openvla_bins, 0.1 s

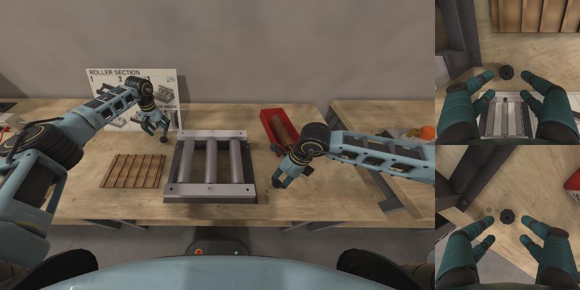R 244 120 542, 0 60 80, 71 -56 42, 42, tips 18 -29 131, 19 30 131, -19 29 131, -19 -30 131. L -275 -66 682, 0 61 79, -100 -2 1, 43, tips 19 29 131, 19 -30 131, -19 -30 131, -19 30 131. Base. Head 0 53. Camera 586, 0 -61 -80

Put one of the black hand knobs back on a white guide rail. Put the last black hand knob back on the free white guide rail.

128 135 137 128 128 128 80 128 130 127 128 126 127 128 126 127 128 130 127 127 135 137 128 128 128 83 128 127 128 128 130 128 128 130 128 128 128 128 128 128 128 128 128
